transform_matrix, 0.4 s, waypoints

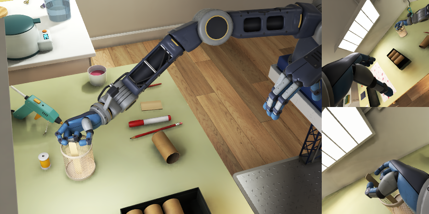R 1001 -16 134, 34 94 -10, 94 -34 -1, 17, tips 14 18 92, 14 58 92, 5 38 55, -8 34 50. L 610 248 390, 0 0 -100, -100 0 0, 81, tips 13 10 103, 18 -89 104, 3 -89 105, -11 -90 102. Camera 1015 660 828, -26 -71 -66, -95 33 2
right matrix: 0.039 0.940 0.338 1.001 0.092 -0.341 0.936 -0.016 0.995 -0.005 -0.100 0.134; gripper: 0.017; thumb: 0.014 0.018 0.092; index: 0.014 0.058 0.092; middle: 0.005 0.038 0.055; ring: -0.008 0.034 0.050
left matrix: 0.000 -1.000 -0.002 0.610 -1.000 0.000 0.000 0.248 0.000 0.002 -1.000 0.390; gripper: 0.081; thumb: 0.013 0.010 0.103; index: 0.018 -0.089 0.104; middle: 0.003 -0.089 0.105; ring: -0.011 -0.090 0.102

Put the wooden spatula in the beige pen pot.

right matrix: 0.038 0.940 0.338 0.988 0.092 -0.340 0.936 -0.052 0.995 -0.005 -0.099 0.169; gripper: 0.035; thumb: 0.013 0.007 0.093; index: 0.013 0.072 0.094; middle: 0.005 0.037 0.061; ring: -0.008 0.033 0.055
left matrix: 0.000 -1.000 -0.001 0.610 -1.000 0.000 0.000 0.248 0.000 0.001 -1.000 0.390
